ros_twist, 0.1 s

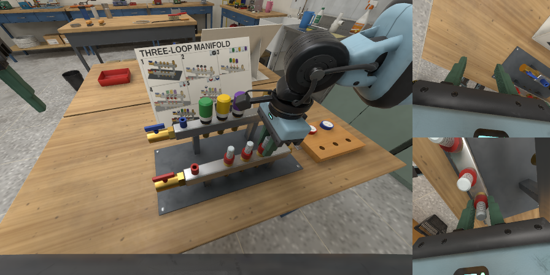R 429 -155 119, 1 1 -100, 99 12 1, 26. L 397 329 262, 0 0 -100, 57 -82 0, 56. Base. Head 0 49. Camera 209 0 407, 66 0 -75, 0 -100 0

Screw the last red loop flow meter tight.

right_twist: {linear: {x: 0.000, y: 0.000, z: 0.000}, angular: {x: 0.00, y: 0.00, z: 0.00}}
right_gripper: {position: 0.019}
left_twist: {linear: {x: 0.000, y: 0.000, z: 0.000}, angular: {x: 0.00, y: 0.00, z: 0.00}}
left_gripper: {position: 0.056}
cmd_vel: {linear: {x: 0.000, y: 0.000}, angular: {z: 0.00}}
head: {pan: 0.00, tilt: 0.00}
